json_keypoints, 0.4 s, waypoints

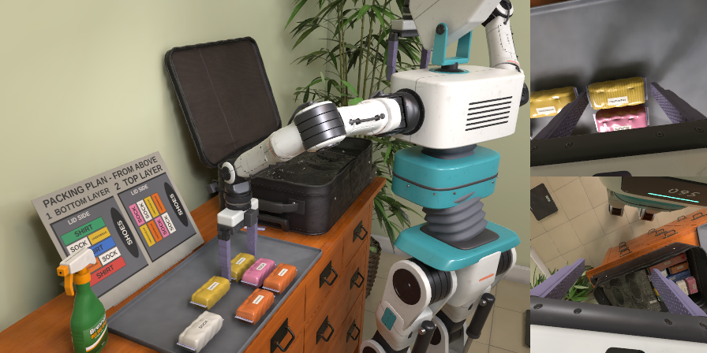R 293 -86 452, 0 0 -100, 0 100 0, 128. L 183 577 32, 0 0 -100, 53 -85 0, 121. Base. Camera -805 1087 687, 81 -48 -35, -51 -86 0
{"right": {"points": [293.4, -85.9, 572.1, 293.4, -159.6, 451.9, 293.6, -11.6, 452.3]}, "left": {"points": [182.4, 576.7, 152.5, 220.3, 516.8, 32.6, 145.5, 636.6, 32.4]}, "base": [0.0, 0.0, 0.000]}

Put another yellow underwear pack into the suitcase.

{"right": {"points": [293.4, -85.8, 572.1, 293.4, -159.5, 451.9, 293.6, -11.5, 452.2]}, "left": {"points": [182.4, 576.8, 153.7, 215.1, 525.6, 33.8, 150.9, 628.4, 33.6]}}
